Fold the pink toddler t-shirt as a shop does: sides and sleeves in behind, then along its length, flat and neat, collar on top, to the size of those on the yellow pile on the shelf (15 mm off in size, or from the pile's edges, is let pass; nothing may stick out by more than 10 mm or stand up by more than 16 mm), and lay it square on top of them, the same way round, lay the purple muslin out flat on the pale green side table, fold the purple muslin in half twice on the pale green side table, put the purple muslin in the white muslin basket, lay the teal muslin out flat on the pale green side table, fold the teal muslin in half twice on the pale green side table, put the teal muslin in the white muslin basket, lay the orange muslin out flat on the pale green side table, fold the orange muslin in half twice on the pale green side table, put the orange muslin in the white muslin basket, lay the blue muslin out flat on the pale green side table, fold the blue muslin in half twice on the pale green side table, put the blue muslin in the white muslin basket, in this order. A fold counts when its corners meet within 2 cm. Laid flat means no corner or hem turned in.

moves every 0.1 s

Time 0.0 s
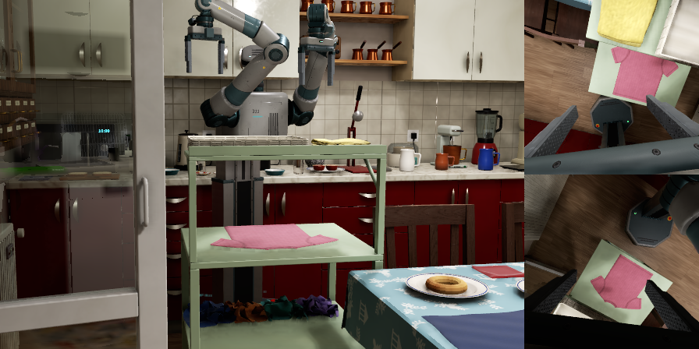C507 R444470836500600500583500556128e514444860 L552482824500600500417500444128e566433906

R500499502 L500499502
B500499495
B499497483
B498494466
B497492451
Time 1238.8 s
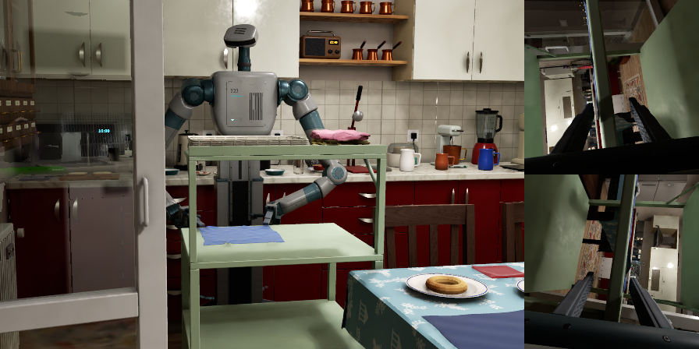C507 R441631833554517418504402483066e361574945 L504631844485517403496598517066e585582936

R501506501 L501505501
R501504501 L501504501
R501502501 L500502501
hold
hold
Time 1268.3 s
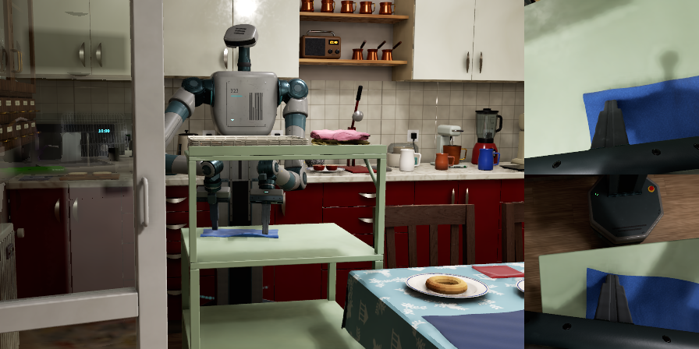C507 R454624829502596529600500491000e382554856 L504624800496590456400500508000e537583906

R503501508500511500500 L491501486500512500500
R504501508500511500500 L490501487500512501500
R504501507501511500500 L490501488500512501500
R505501508501512500500 L490501489500512501500
R505501508501512500500 L489501489500512500500
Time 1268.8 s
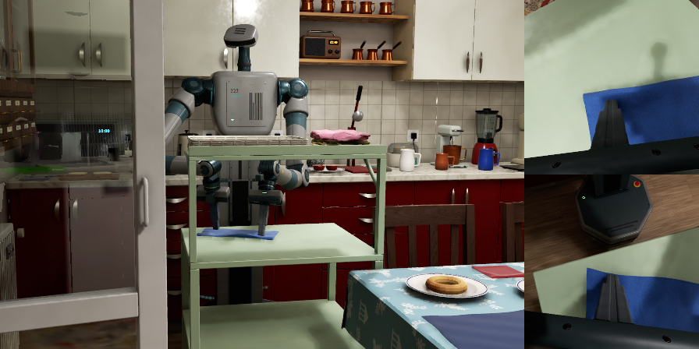C507 R455624831507596528597500476000e380556859 L500624795489590458403500524000e539580900

R505501508500512500500 L488501489500512500500
R505501507500512500500 L488501489499512500500
R505501508500512500500 L488501490499512500500
R506501507500512500500e499508509 L487501491500512501500
R506501507500511500500e499509509 L487501491500512501500
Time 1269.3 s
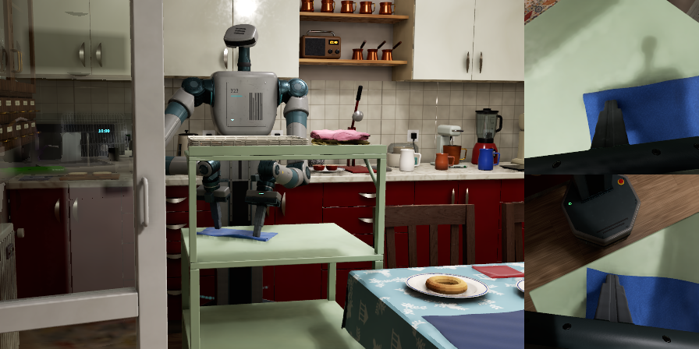C507 R457624833512596527592500460000e378558862 L495624790483590460408500540000e540577895

R506501507500511500500 L486501492500512501500
R506501508501511500500 L486501493500512500500
R506501507501512500500 L486501493500512500500
R506501507500512500500 L486501494500512500500
R506501507500512500500 L486501494500512501500
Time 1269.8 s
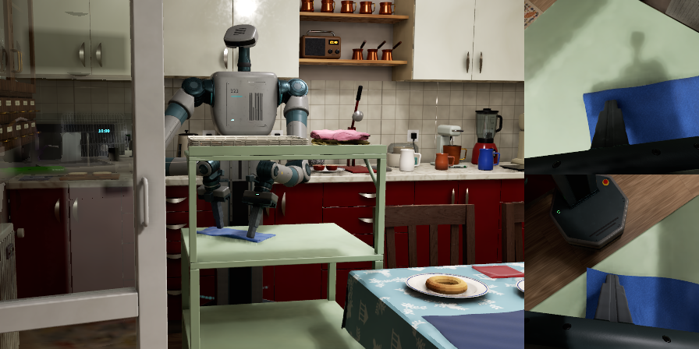C507 R459624835516596525584500446000e377560865 L490624787476590463416500554000e539573889

R506501507500512500500 L486501495500512501500
R507501507500512500500 L485500496500512501500
R507501508500512500500 L485500496500512500500
R507501507500512500500 L484500497500511500500
R507501507500512500500 L484500498500511500500
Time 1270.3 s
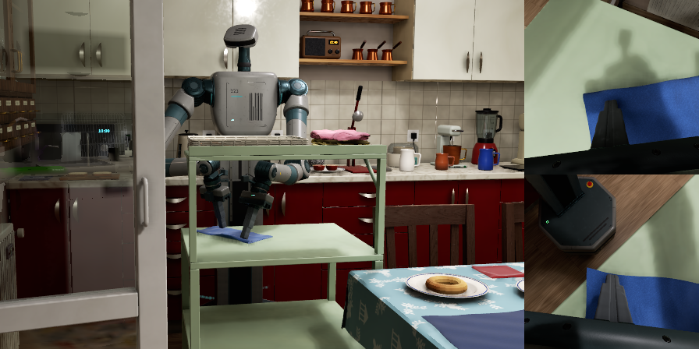C507 R462624837520596521574500432000e376562868 L484624784470590468426500567000e538569884

R507501507500511500500 L484500498500512500500
R508501507501511500500 L484500499500512500500
R508501507501511500500 L485500499500512501500
R508501506500512500500 L484500500500512501500
R508501506500512500500 L484500501500512501500
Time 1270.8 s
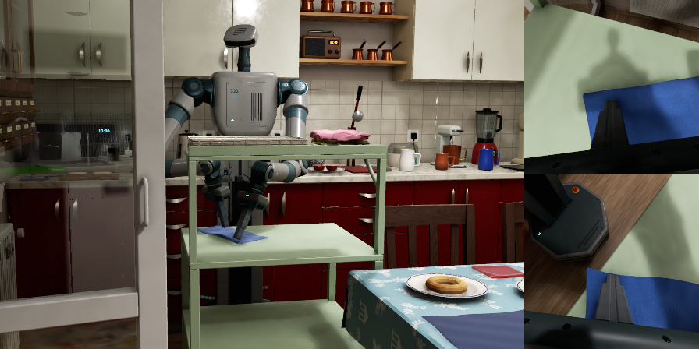C507 R464624839523596518562500422000e376565871 L477624783465590473438500578000e535565880

R508501506500512500500 L484500502500512500500
R508501506500512499500 L484500502500512500500
R508501506500512499500 L484500503500512500500
R508501506500512500500 L484500503499512500500
R509501506500512500500 L483500504500512500500
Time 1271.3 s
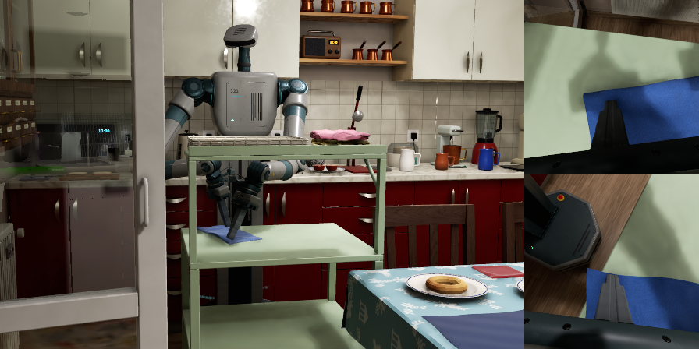C507 R467624841526596514548500412000e376567874 L471624784462590479452500588000e532561876

R509501505500511500500e507509510 L484500505500512500500
R509501505500511500500 L484500505500511500500
R508501505500511500500 L485500505500511501500
R508501505500512500500 L484500506500511501500
R508501505500512500500 L484500507500512501500
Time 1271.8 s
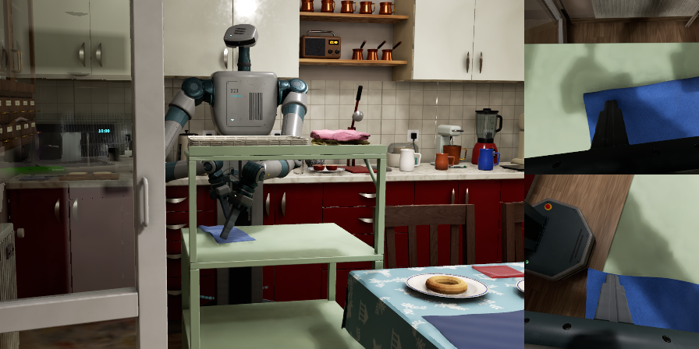C507 R470624842528596510533500406000e378570878 L464624785458590485466500594000e528556873

R509501504500512500500 L484500508500512500500
R508501504500511500500 L485500508500512500500
R507501503500508500500 L489500506
hold
hold
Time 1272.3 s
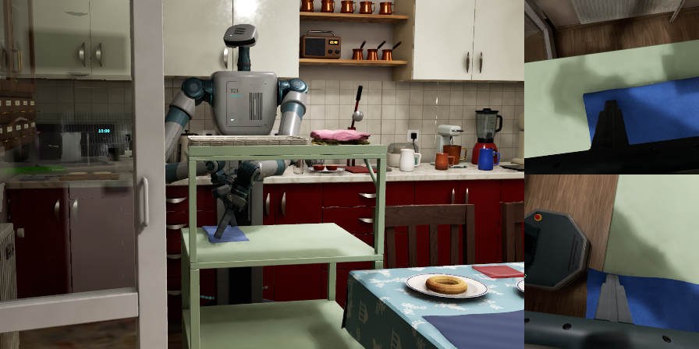C507 R472624843529596506521500402000e380573881 L459624787457590491479500598000e524552870

hold
L500500502
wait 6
R500502504 L499500504
R500502506501500500500 L498500506500501500500
R500503506 L498500506
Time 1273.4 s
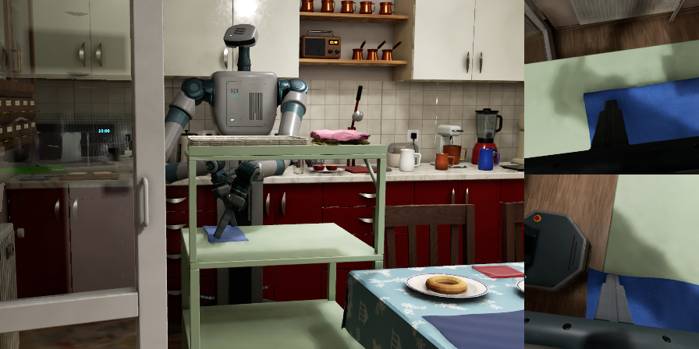C507 R473624843529596506520500402000e380573881 L458624788457590491480500598000e524553871

hold
hold
hold
R499497503 L501495502
R499492503 L502490503
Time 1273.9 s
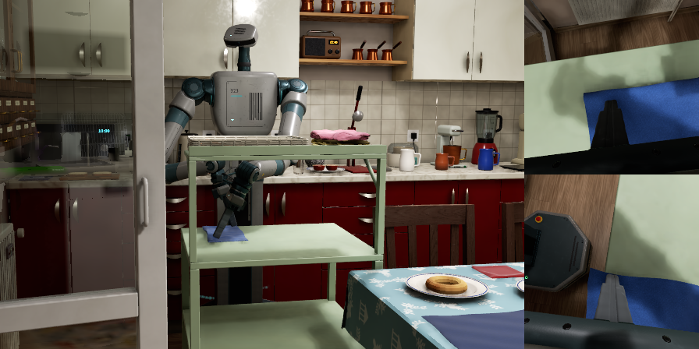C507 R472624844529595506520500402000e380573881 L458623789457590492480500598000e524553871

R499487503 L502485502
R499483502 L502482502
L502486502
hold
R500497502
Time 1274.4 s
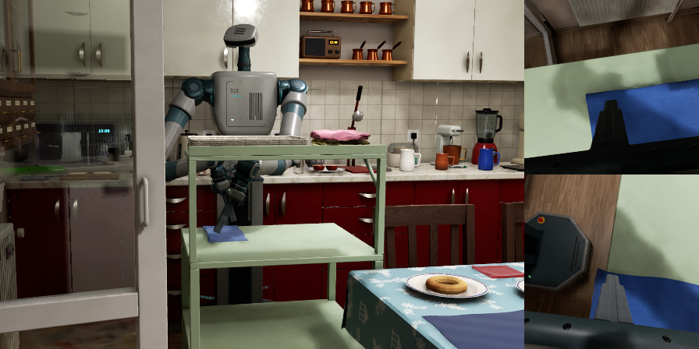C507 R472620845529595506520501402000e379572880 L459619789457590492480500598000e526554871

hold
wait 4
R502499501
hold
hold
hold
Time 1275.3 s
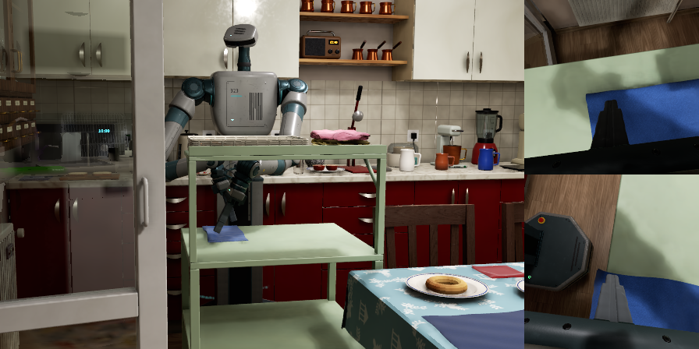C507 R472619845529595507520501402000e379572880 L459619789457590492480500598000e526554871

hold
R493496501495500499540 L506495510494500498540
R485492502490499497540 L511492520489500497540e528531524
R478489504485499495540 L516489530485499496540
R473486506482499493520 L518486537482499496540
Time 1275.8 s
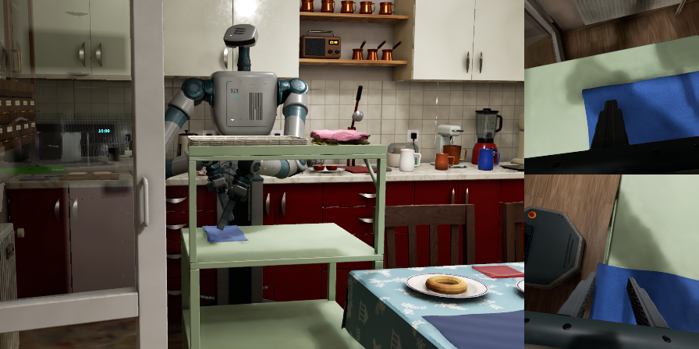C507 R467617845532595496521489403060e373570883 L462616794460590481480512597012e533562877

R470484506480499492500 L520485542480500495540
R467483505479499492500 L522484545479500495532
R468484505478499492500e447478548 L521485545479500495500
R472489507479499493500e453480550 L517489546479500495500
R476494508479499493500 L512493546480500495500
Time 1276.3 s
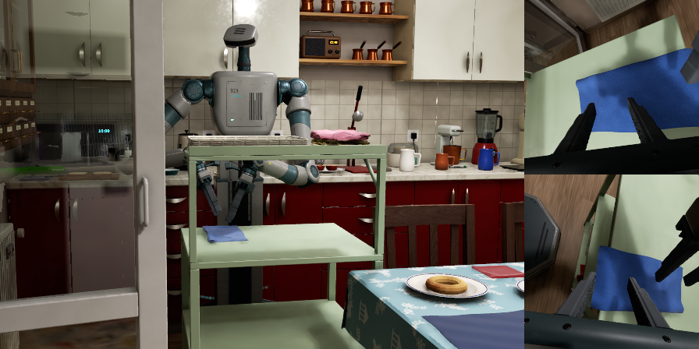C507 R455612847542586471519460410060e352563901 L470611811467583455481541589059e549577897

R479497509480499494500 L508496546480499495500
R482498509481499494500e476490559 L507497544481499495500
R484499509482499495500e492503574 L506498542482499495500
R485499508483499495500e506513587 L506498539483499495500
R483500508483499496500e515514593 L506498538483499496500
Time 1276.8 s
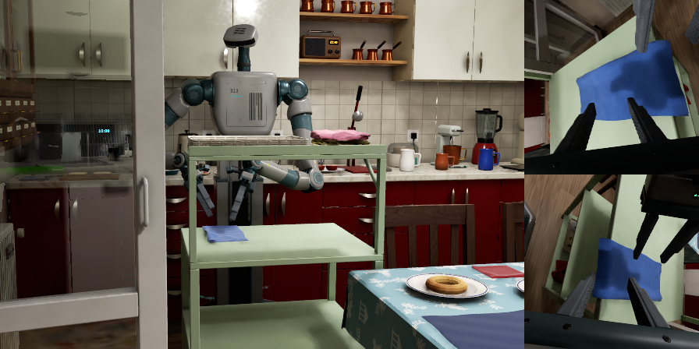C507 R448611850550572452516437424060e343560927 L472610828473571435484563576059e556587918

R481501508482500496500e517508592 L507498540482499495500
R482503508481501496500e523505587 L504501542481499495500
R487506508480501496500e529505580 L500506544481498495500
R491509507479502496500e532505570 L495510545480498494500
R494510507479502497500e532504558 L493512545480498494500
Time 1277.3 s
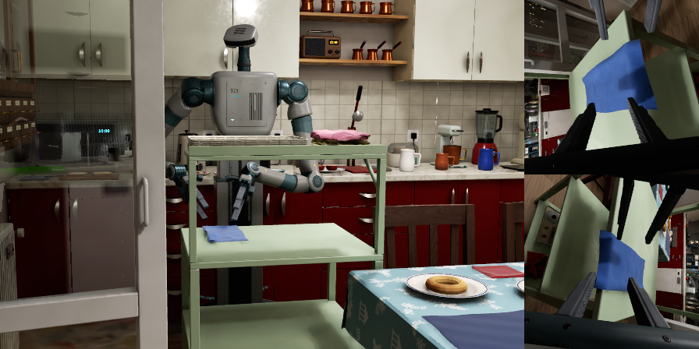C507 R442614853554554435512419443060e352563960 L473612845479554418488581557059e558591940

R495511507479502497500e528503546 L492513545480498494500
R497511508479501497500e524502536 L492513545480497494500
R498511506480501496500 L493514537480497495500
R499512503481501497500 L495514525481498495500
R500513501482502497500 L496515513482499496500
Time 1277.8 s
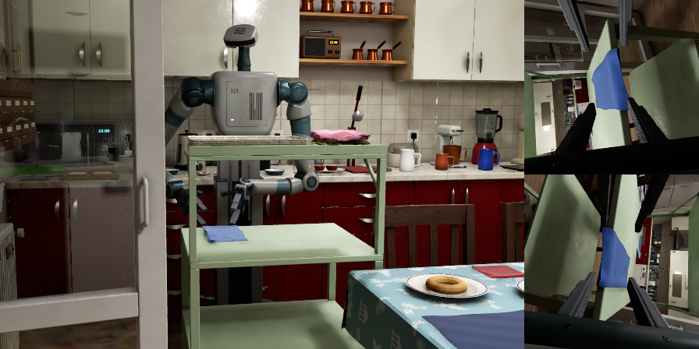C507 R441618855555531422508406468060e361564973 L470618859486531406493594532059e554593962

R502514499483502497500e510510495 L498516507483500496500
R503514499484501496500 L498516504484500497500
R502514499484501497500e502511481 L499516504484499496500
R500511499487501498500e501510483 L498513503487499497500
hold
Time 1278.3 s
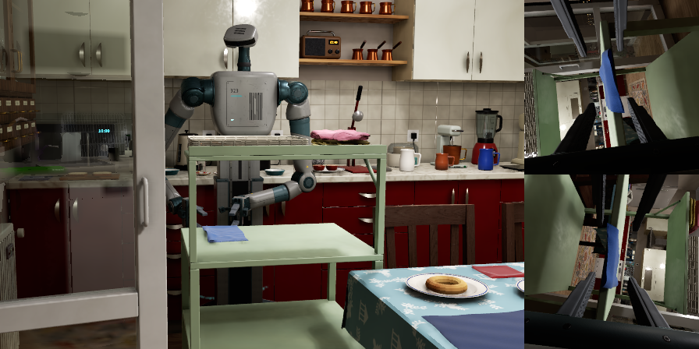C507 R441624855554511417503401489060e364568968 L469625861488511401498599511059e551593962

hold
hold
L501499501
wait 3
L501500500
R501500499
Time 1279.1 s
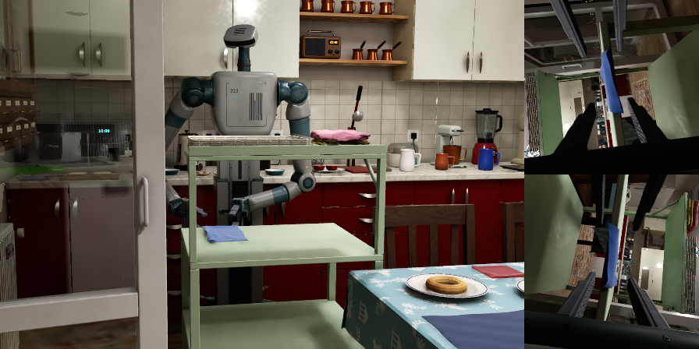C507 R441624855554510416503401490060e364569967 L469625861488510401498599510059e551593962

hold
hold
R500499500 L501499500
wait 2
R502500497499500499492 L502502496499500500492
R503502494 L503504492
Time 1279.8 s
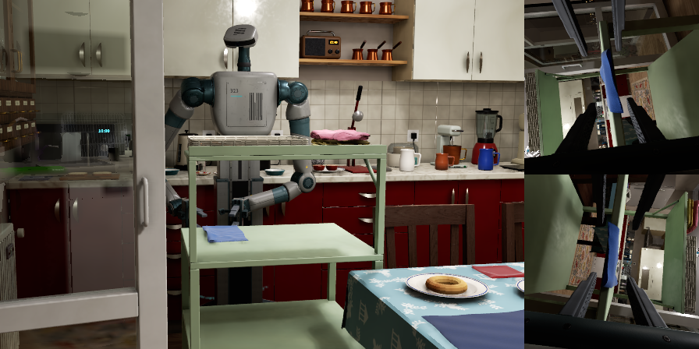C507 R441624855554510416503401490052e363569967 L469625861488510401498599510051e551593961

R504503490498500499496e500506485 L503506488498500500496
R504504489e499506483 L503506487498499500500
R504505489498500500500e499506482 L503506488498499500500
R504504489e499506483 L503506488
R504502488499500500500e499505484 L504504486499500500500
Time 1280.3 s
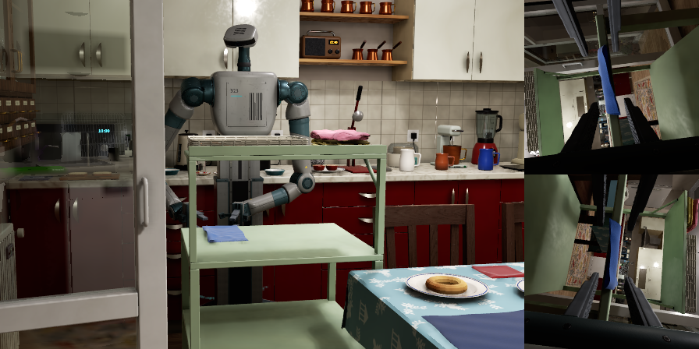C507 R442626850554507416501400493048e364572961 L470628856489507401498600507047e549594957

R505500487e499505484 L505502485
R505499486e499504484 L505500484
R505498486e499504485 L504499484
R503497490500500500500e497501488 L503496488
R502495495e496499492 L502494494
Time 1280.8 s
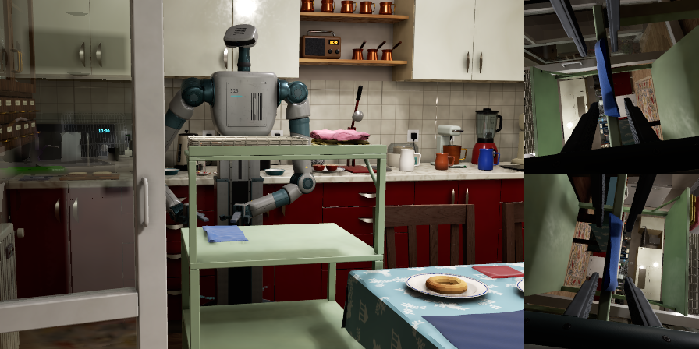C507 R444626844554507416501400493048e363573955 L471628849488506401498600507047e549594953

R501493499e494497495 L501492499
R501492501e494497497 L501491501
R500492501e494497497 L501491502
R500493502e494497498 L501491503
R500494502 L500492504
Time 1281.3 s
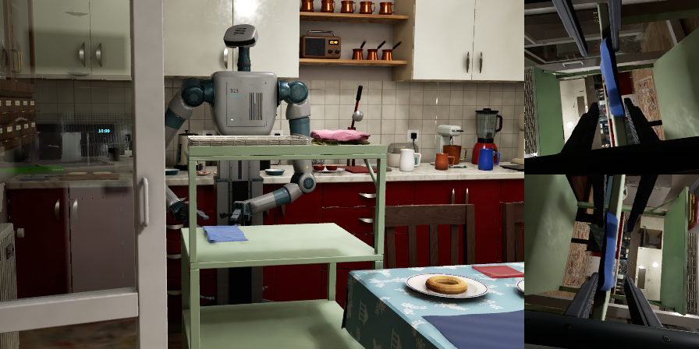C507 R444624844554507416501400493048e361572953 L471625849488507401498600507047e550594953

R501494502 L500491505
R501494502 L500491505
R501494502 L500492505
R500494502 L500492504
R500494502 L500492503
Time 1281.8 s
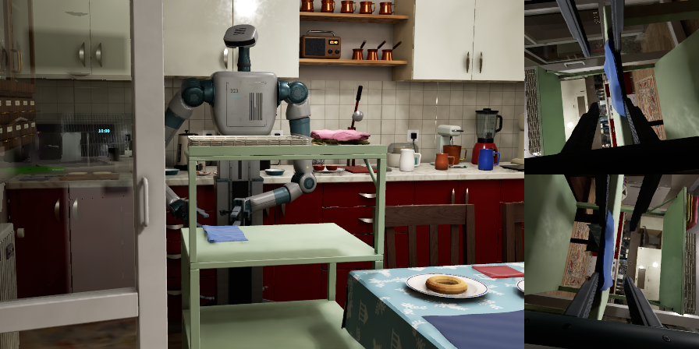C507 R444622845554507416501400493048e360571954 L471622851488507401498600507047e551594955

R500494501 L500493502
R501495500 L500493501
hold
hold
R501499501
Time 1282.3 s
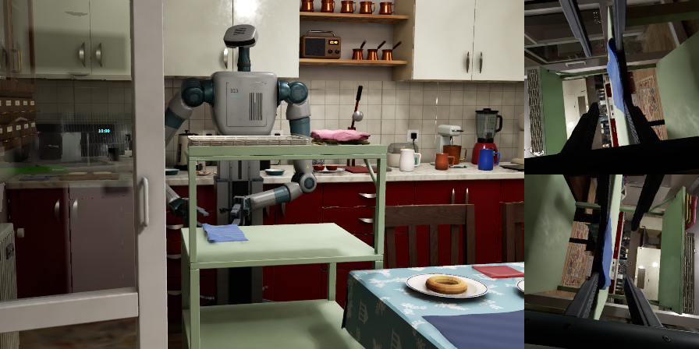C507 R444620845554506416501400493048e359571955 L471620851488507401498600507047e551593956

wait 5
R501499502
hold
hold
hold
R501501500500500500492 L502501499500500500492
R501503499 L502504497500499500500
